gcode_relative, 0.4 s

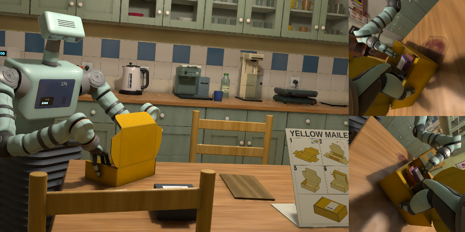R 564 -133 35, 19 2 -98, -9 100 0, 3, tips 14 32 104, 16 48 105, 4 48 104. L 555 88 48, 32 1 -95, -3 100 0, 5, tips 13 -30 104, 18 -48 105, 3 -49 104. Base. Camera 1584 -1149 460, -57 81 -14, 81 59 8

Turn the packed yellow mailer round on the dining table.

T1 G91 G1 X0.2 Y-1.0 Z-0.3 A0.0 B0.0 C0.0 S0.0
T2 G91 G1 X0.2 Y-1.0 Z0.0 A0.0 B0.0 C0.0 S0.0
M100 (base) 15.2 -110.2 13.0
